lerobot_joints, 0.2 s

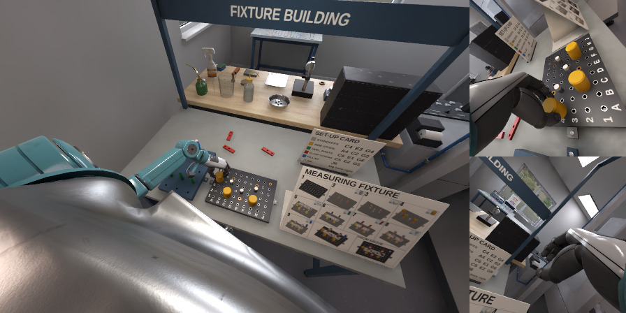R joints 28 52 -20 133 18 -72 46, 499 -276 448, 56 0 -83, 83 0 56, 26, tips 15 26 125, 24 67 125, 6 67 126. L joints -5 32 0 92 60 -60 -52, 367 323 76, 0 0 -100, -71 70 0, 31, tips 16 -23 124, 24 -68 125, 7 -69 126. Torso joints 533. Base. Head 34 52. Camera 80 42 724, 51 35 -79, 56 -83 0
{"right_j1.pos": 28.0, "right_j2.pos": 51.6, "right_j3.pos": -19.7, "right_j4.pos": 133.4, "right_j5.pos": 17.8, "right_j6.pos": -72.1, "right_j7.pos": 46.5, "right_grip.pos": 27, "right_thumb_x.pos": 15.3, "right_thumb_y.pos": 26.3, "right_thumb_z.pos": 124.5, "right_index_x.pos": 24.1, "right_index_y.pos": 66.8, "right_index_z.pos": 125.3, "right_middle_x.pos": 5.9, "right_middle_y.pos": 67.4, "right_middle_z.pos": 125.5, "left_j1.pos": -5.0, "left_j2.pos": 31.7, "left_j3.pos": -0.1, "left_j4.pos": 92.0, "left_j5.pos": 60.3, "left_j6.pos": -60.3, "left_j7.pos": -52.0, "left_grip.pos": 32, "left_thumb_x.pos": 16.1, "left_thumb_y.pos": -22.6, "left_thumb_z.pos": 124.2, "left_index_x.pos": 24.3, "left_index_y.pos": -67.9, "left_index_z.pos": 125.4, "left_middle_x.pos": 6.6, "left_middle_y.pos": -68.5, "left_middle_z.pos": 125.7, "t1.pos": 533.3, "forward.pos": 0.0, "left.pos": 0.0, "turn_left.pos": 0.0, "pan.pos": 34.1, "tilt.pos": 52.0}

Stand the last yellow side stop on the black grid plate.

{"right_j1.pos": 28.0, "right_j2.pos": 51.6, "right_j3.pos": -19.7, "right_j4.pos": 133.4, "right_j5.pos": 17.8, "right_j6.pos": -72.1, "right_j7.pos": 46.5, "right_grip.pos": 27, "right_thumb_x.pos": 15.5, "right_thumb_y.pos": 26.4, "right_thumb_z.pos": 124.5, "right_index_x.pos": 24.1, "right_index_y.pos": 66.9, "right_index_z.pos": 125.3, "right_middle_x.pos": 5.9, "right_middle_y.pos": 67.5, "right_middle_z.pos": 125.5, "left_j1.pos": -4.6, "left_j2.pos": 31.5, "left_j3.pos": -0.4, "left_j4.pos": 91.2, "left_j5.pos": 60.3, "left_j6.pos": -60.0, "left_j7.pos": -52.5, "left_grip.pos": 17, "left_thumb_x.pos": 16.1, "left_thumb_y.pos": -31.6, "left_thumb_z.pos": 122.5, "left_index_x.pos": 23.6, "left_index_y.pos": -63.6, "left_index_z.pos": 124.5, "left_middle_x.pos": 6.3, "left_middle_y.pos": -63.1, "left_middle_z.pos": 123.5, "t1.pos": 533.3, "forward.pos": 0.2, "left.pos": -0.2, "turn_left.pos": 0.0, "pan.pos": 34.1, "tilt.pos": 52.0}
